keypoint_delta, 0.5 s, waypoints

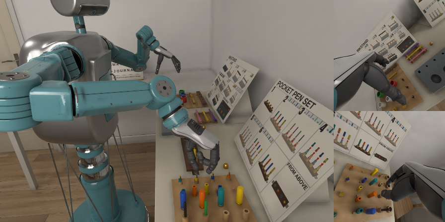R 67 357 445, 0 100 0, 89 0 -46, 9, tips 15 30 124, 15 64 125, 7 43 74. L -14 267 1148, 0 100 0, -100 0 -3, 96, tips 15 12 123, 21 -106 124, 4 -106 125. Base. Camera 492, -3 40 92, 100 7 0

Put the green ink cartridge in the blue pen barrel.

R501528452497501501505500496t500501500i500499500m500500500 L500500500500500500500500500 B500500500
